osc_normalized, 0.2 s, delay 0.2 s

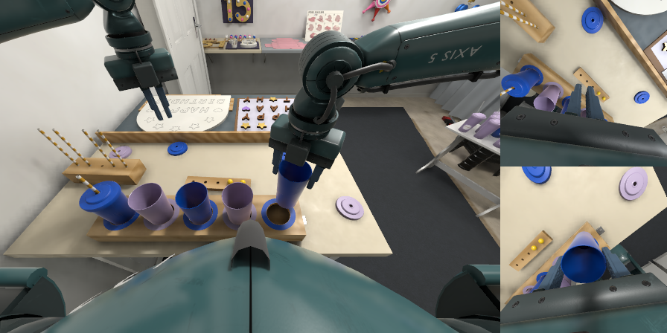R 333 -92 1018, 1 0 -100, -50 -87 -1, 67. L 470 209 1084, 0 -2 -100, 51 -86 1, 10. Base. Head 0 48. Camera 108 0 1296, 67 0 -74, 0 -100 0

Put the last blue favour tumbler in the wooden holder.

[-0.012, 0.009, 0.001, 0.000, 0.000, 0.000, -0.18, 0.000, 0.000, 0.000, 0.000, 0.000, 0.000, 0.82, 0.000, 0.000, 0.000, 0.000, 0.000]
